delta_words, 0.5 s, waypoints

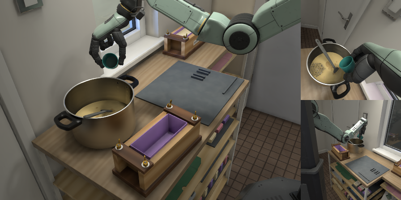R -159 460 849, 0 100 -9, -100 -1 -10, 44, tips 20 21 149, 31 84 150, 8 84 150, -13 52 68. Base. Camera 703, -3 60 80, 100 4 0

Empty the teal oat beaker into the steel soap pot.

R right 15 away 54 tipnear 10 cw 19 tipleft 1 close 15t501516498i499495499m500491497r500500500 B500500500
